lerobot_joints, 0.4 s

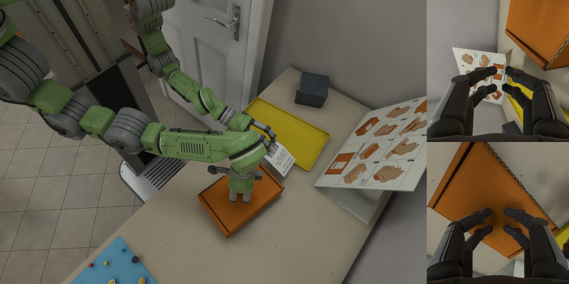R joints -25 22 56 30 49 -135 -50, 576 31 891, 3 0 -100, -58 82 -2, 21, tips 18 -18 147, 18 18 146, -18 18 146, -18 -18 146. L joints -11 -43 51 98 -22 -48 46, 559 197 926, 93 19 -31, -31 -3 -95, 11, tips 18 18 145, 18 -9 143, -18 -9 143, -18 15 145. Torso joints 654. Base. Camera 688 -170 1578, -36 34 -87, 73 68 -4
{"right_j1.pos": -25.3, "right_j2.pos": 22.1, "right_j3.pos": 55.9, "right_j4.pos": 29.9, "right_j5.pos": 49.0, "right_j6.pos": -134.7, "right_j7.pos": -50.1, "right_grip.pos": 16, "right_thumb_x.pos": 18.4, "right_thumb_y.pos": -18.3, "right_thumb_z.pos": 146.8, "right_index_x.pos": 18.4, "right_index_y.pos": 18.3, "right_index_z.pos": 146.2, "right_middle_x.pos": -18.4, "right_middle_y.pos": 17.7, "right_middle_z.pos": 146.4, "right_ring_x.pos": -18.4, "right_ring_y.pos": -17.6, "right_ring_z.pos": 146.5, "left_j1.pos": -11.4, "left_j2.pos": -42.8, "left_j3.pos": 50.6, "left_j4.pos": 98.4, "left_j5.pos": -22.1, "left_j6.pos": -47.6, "left_j7.pos": 45.6, "left_grip.pos": 9, "left_thumb_x.pos": 18.4, "left_thumb_y.pos": 18.3, "left_thumb_z.pos": 144.9, "left_index_x.pos": 18.4, "left_index_y.pos": -9.0, "left_index_z.pos": 142.9, "left_middle_x.pos": -18.4, "left_middle_y.pos": -8.5, "left_middle_z.pos": 143.0, "left_ring_x.pos": -18.4, "left_ring_y.pos": 15.5, "left_ring_z.pos": 144.9, "t1.pos": 654.3, "forward.pos": 0.0, "left.pos": 0.0, "turn_left.pos": 0.0}

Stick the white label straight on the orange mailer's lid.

{"right_j1.pos": -27.0, "right_j2.pos": 15.1, "right_j3.pos": 61.6, "right_j4.pos": 32.2, "right_j5.pos": 50.6, "right_j6.pos": -136.8, "right_j7.pos": -47.0, "right_grip.pos": 16, "right_thumb_x.pos": 18.4, "right_thumb_y.pos": -18.2, "right_thumb_z.pos": 146.8, "right_index_x.pos": 18.4, "right_index_y.pos": 18.6, "right_index_z.pos": 146.4, "right_middle_x.pos": -18.4, "right_middle_y.pos": 18.0, "right_middle_z.pos": 146.5, "right_ring_x.pos": -18.4, "right_ring_y.pos": -17.8, "right_ring_z.pos": 146.5, "left_j1.pos": -11.5, "left_j2.pos": -42.8, "left_j3.pos": 51.0, "left_j4.pos": 98.5, "left_j5.pos": -21.7, "left_j6.pos": -48.2, "left_j7.pos": 45.4, "left_grip.pos": 17, "left_thumb_x.pos": 18.4, "left_thumb_y.pos": 21.7, "left_thumb_z.pos": 146.2, "left_index_x.pos": 18.4, "left_index_y.pos": -15.3, "left_index_z.pos": 145.1, "left_middle_x.pos": -18.4, "left_middle_y.pos": -16.7, "left_middle_z.pos": 145.6, "left_ring_x.pos": -18.4, "left_ring_y.pos": 19.3, "left_ring_z.pos": 146.3, "t1.pos": 651.0, "forward.pos": 0.0, "left.pos": 0.0, "turn_left.pos": 0.0}
